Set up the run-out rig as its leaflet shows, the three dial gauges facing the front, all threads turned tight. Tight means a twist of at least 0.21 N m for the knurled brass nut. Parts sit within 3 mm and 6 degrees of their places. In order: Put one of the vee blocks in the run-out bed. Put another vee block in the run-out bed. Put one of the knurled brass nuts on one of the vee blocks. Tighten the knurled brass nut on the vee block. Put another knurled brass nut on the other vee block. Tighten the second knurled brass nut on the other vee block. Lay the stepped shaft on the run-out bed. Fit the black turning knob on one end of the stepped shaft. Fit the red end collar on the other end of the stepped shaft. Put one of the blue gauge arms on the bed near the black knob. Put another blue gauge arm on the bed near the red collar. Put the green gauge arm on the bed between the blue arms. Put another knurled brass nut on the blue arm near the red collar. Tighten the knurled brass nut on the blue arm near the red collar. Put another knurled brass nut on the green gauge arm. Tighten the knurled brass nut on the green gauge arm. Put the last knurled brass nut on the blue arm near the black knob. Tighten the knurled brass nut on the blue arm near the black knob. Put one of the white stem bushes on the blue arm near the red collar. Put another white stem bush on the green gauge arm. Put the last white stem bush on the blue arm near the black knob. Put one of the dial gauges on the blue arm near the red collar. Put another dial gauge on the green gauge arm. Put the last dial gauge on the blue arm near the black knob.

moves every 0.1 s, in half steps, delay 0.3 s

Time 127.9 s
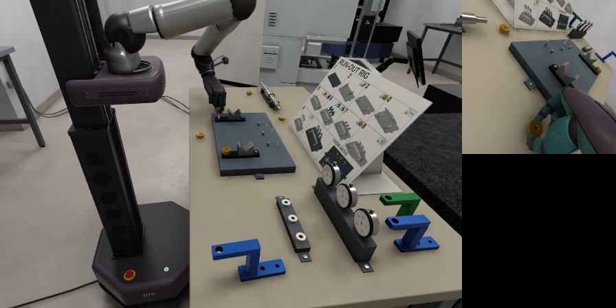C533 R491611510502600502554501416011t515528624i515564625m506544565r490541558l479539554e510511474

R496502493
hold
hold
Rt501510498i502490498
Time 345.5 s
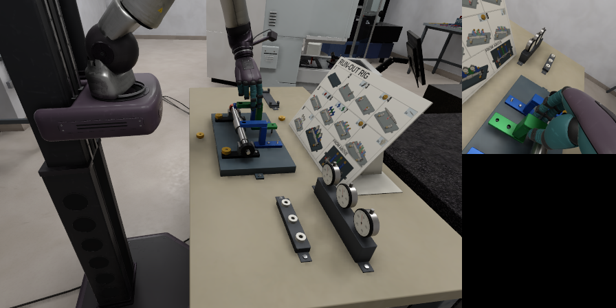C533 R522578450515599506516504401016t516537626i522568628m501567632r490540566l479539560e491469409

R499512499
R499512499
R499512499
R500512497
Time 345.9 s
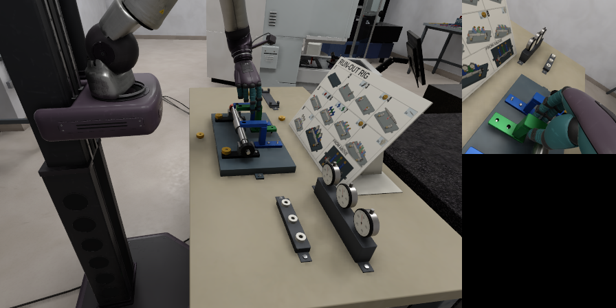C533 R522581450515599506516503401016t516537626i522568628m501568632r490540566l479539560e492471410

R500512497e514514500
R499512499
R499512499
hold
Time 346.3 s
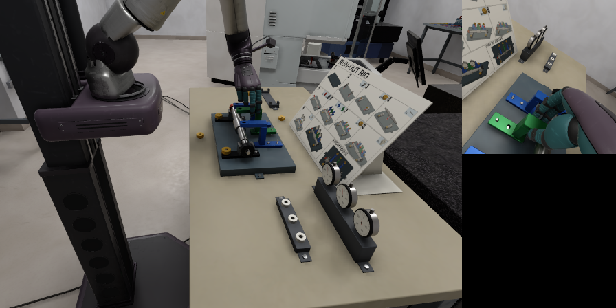C533 R522583450515599506516503401016t516537626i522568628m501568632r490540566l479539560e493472411

R497504497
hold
hold
hold
